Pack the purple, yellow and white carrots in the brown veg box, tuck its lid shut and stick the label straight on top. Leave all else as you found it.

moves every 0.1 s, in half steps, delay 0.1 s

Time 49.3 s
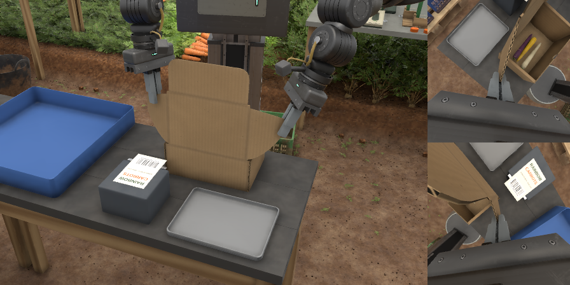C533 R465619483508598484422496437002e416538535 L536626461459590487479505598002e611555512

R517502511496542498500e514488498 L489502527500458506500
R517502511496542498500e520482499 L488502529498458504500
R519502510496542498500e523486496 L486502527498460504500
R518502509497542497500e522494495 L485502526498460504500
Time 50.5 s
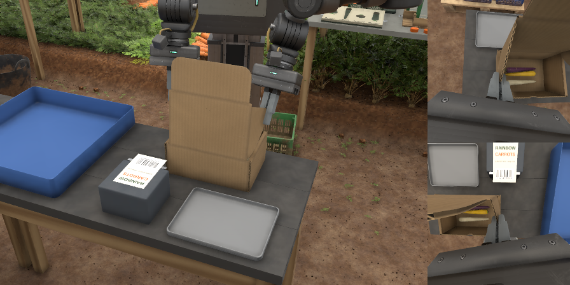C533 R475620487493596474402498519002e432531533 L527628474477585453412501547002e601555509

R517504501490536498500 L482510513491470508500e444476492
R514510507483526501500e537488500 L489518515482480510500e464498494
R513516515475514505500e542480504 L499526514473492512500
R512520524469502510500 L509532514466502513500
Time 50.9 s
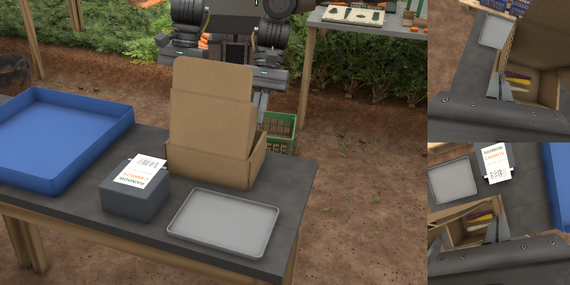C533 R478622488487593467408501540002e439529532 L524630477481579442404499529003e593554507

R511524525466496516500 L512534511465508511500
R508522522469494516500e563502494 L511530509470508507500
R504520517475492513500e567494501 L507522505479506502500
R501512510484494509500e555488506 L504514505490504501500
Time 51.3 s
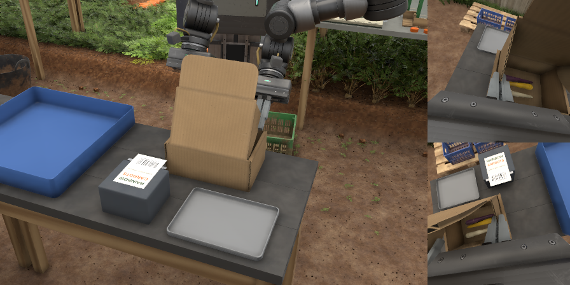C533 R480626493480582447407501538002e450529532 L526636479473562426406499533002e595564506

R500506506
hold
hold
hold
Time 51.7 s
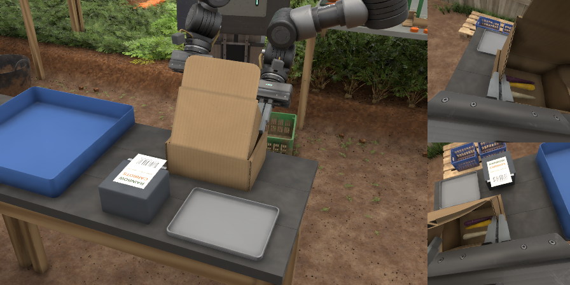C533 R480627494478579443407500536002e454528532 L526637479472560425406500534002e596565507

R500500500498500501540
R500500500498500501540
R500500500500500500540
R499500498500500500540 L500500500500500500500
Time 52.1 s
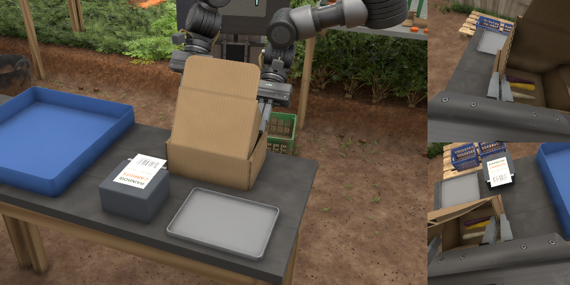C533 R480627494478579442406500535023e454528532 L526637479472560425406500534002e596565507

R499500498500500500536
hold
hold
hold
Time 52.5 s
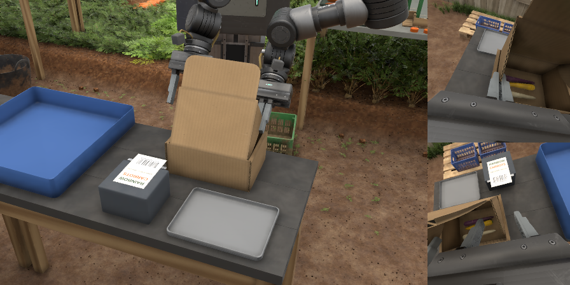C533 R480627493478579443406500535066e454528532 L526637479472560425406500534002e596565507

R502494506
R506482513
R504470523
R495462531500498500500
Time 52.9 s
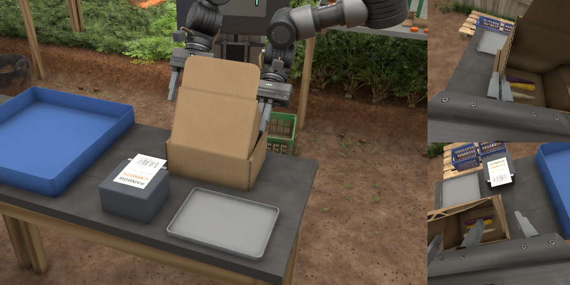C533 R481624496478579442406500535066e455525534 L526637479472560425406500534002e596565507

R475464532
R451474528
R437484522499506496500
R441484513501514489500
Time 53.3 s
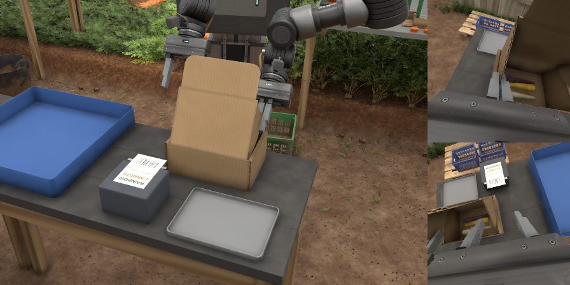C533 R473618501479579442407501535066e447520537 L526637479472560425406500534002e596565507

R457476505503524476500
R475468498503538463500e420478526
R485462492501548455500e422480529
R494462490503552451500e425486529
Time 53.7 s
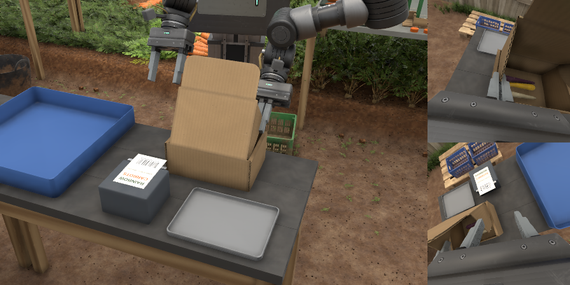C533 R467613502484584448419520556066e432516541 L526637479472560425406500534002e596565507

R495462488503550451500e422492529
R492460488503550451500
R499460483503550451500
R509458477503552451500
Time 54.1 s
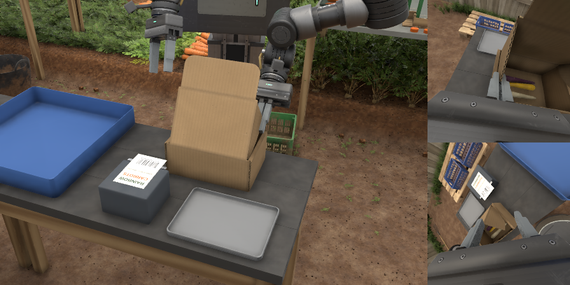C533 R466605499496588453454540579066e417515547 L526637479472560425406500534002e596565507

R526456465503552451500
R544452453503552451500
R557450444503550451500
R565450440501550452500e518506487
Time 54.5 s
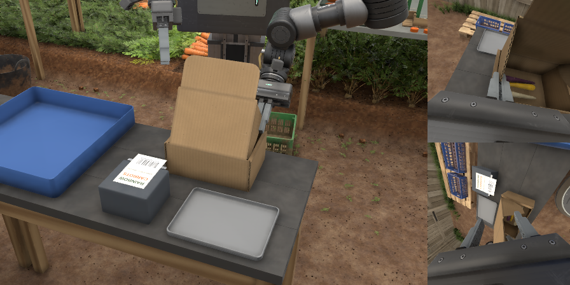C533 R473596490509588454500547588066e414517547 L526637479472560425406500534002e596565507

R574456442501542457500e537504482
R590468445500530469500e562504471
R603484455500518482500e582506464
R609498465e598506464
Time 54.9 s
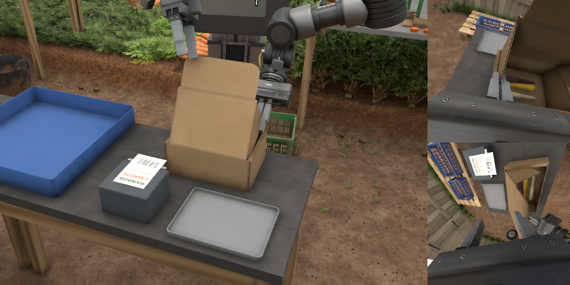C533 R490589480518585451530542585066e425518542 L526637479472560425406500534002e596565507

R593510487e585506473
R563520512e552506485
R533530530e524506491
R517538538
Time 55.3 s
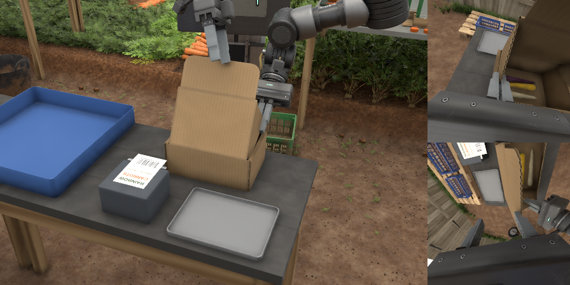C533 R504593480518585451531542585066e437519538 L527637479472560425406500535002e596565507

R511546535502500499500
R510556528506500498500
R507560518513500497500
R502564509516500494500
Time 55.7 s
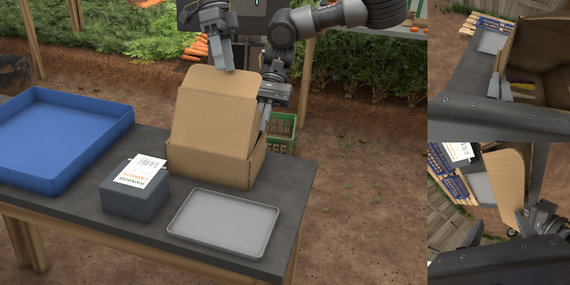C533 R506602486520587454532539586066e437523536 L526637479472560425406500534002e596566506

R498564501520500493500
R495564494525500492500
R493560485528500490500
R490556479531500487500
